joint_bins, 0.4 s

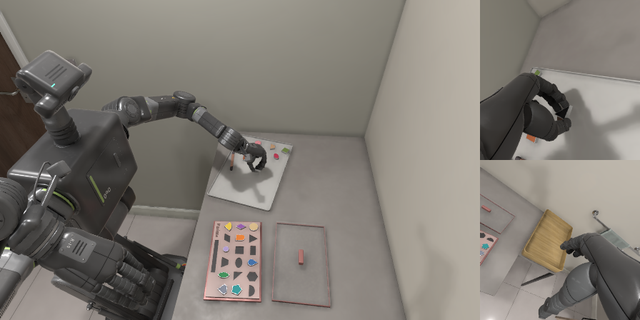R joints 126 74 -66 116 -81 110 -137, 312 -339 498, 0 0 -100, 100 0 0, 96, tips 15 -12 123, 21 106 124, 4 106 125, -13 107 122, -28 104 102. L joints 29 61 -42 113 26 -85 81, 441 378 64, 0 0 -100, -76 -64 0, 15, tips 15 -30 125, 24 -60 126, 6 -61 126, -10 -40 61, -21 -39 56. Torso joints 346. Base. Camera 590 -538 1019, -17 70 -70, 98 19 -4

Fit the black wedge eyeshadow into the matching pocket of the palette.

128 128 128 128 128 128 128 255 128 128 128 128 128 128 128 128 128 128 128 128 128 128 128 143 98 105 145 115 121 103 1 128 128 128 128 128 128 128 129 127 128 128 128 128 127 127 127 128 128 128
